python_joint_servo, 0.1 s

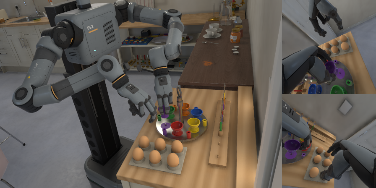R joints 8 57 -19 131 32 -78 47, 520 -257 167, 0 0 -100, 100 0 0, 67, tips 16 5 123, 27 88 125, 6 89 125, -13 40 66. L joints 72 32 -75 86 -116 48 -157, 521 -120 113, 0 1 -100, -64 77 1, 44, tips 16 -16 124, 26 -76 125, 6 -78 124, -14 -43 56. Torso joints 681. Base. Camera 971 -782 655, -56 66 -50, 81 57 -14
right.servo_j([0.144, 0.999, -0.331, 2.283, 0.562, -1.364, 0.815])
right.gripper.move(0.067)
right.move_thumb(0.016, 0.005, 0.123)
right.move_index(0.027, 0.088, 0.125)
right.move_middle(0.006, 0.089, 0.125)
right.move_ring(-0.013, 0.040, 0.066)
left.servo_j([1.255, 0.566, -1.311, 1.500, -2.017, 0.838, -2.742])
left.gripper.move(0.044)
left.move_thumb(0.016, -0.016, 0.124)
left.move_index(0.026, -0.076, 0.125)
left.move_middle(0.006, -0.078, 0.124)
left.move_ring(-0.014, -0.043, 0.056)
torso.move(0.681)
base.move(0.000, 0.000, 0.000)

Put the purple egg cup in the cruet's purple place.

right.move_thumb(0.017, 0.005, 0.123)
right.move_index(0.028, 0.088, 0.124)
left.servo_j([1.226, 0.539, -1.335, 1.461, -2.045, 0.800, -2.745])
left.gripper.move(0.030)
left.move_thumb(0.017, -0.028, 0.122)
left.move_index(0.025, -0.071, 0.125)
left.move_middle(0.006, -0.070, 0.123)
left.move_ring(-0.013, -0.043, 0.057)
